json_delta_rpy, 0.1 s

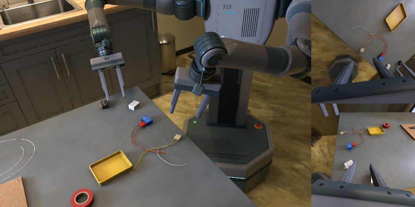R 479 -475 59, 60 32 -74, 42 -90 -4, 52. L 618 -183 118, -19 -27 -94, 13 -96 25, 76. Camera 1310 -102 679, -77 -20 -60, -19 98 -8

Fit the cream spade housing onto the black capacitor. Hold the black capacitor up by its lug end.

{"right": {"position": {"x": -6.5, "y": -12.3, "z": -1.5}, "rotation": {"roll": 0.6, "pitch": -1.9, "yaw": 1.1}}, "left": {"position": {"x": 3.0, "y": -1.7, "z": -4.8}, "rotation": {"roll": 2.2, "pitch": -2.3, "yaw": -3.9}, "grip": 0.46}}
